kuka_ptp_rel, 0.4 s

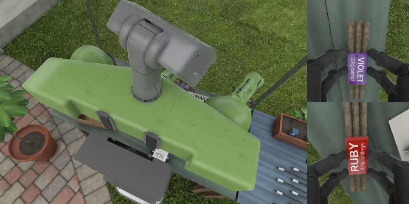R joints 21 27 37 19 35 -108 -144, 568 -383 58, -9 4 -99, -92 38 10, 31, tips 18 -24 146, 18 23 146, -18 23 146, -18 -24 146. L joints -24 29 20 42 36 -110 -124, 580 -27 59, 1 -1 -100, 100 -6 1, 31, tips 18 24 146, 18 -24 146, -18 -24 146, -18 23 146. Torso joints 845. Base. Camera -159 -93 1079, 45 17 -88, 40 -91 3

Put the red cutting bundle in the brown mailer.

R: PTP_REL {A1 -0.03, A2 -3.68, A3 15.56, A4 -1.95, A5 8.28, A6 -14.95, A7 8.35}
R: GRIP(16.3)
L: PTP_REL {A1 0.10, A2 -3.89, A3 14.57, A4 2.76, A5 12.34, A6 -20.56, A7 12.17}
L: GRIP(16.5)
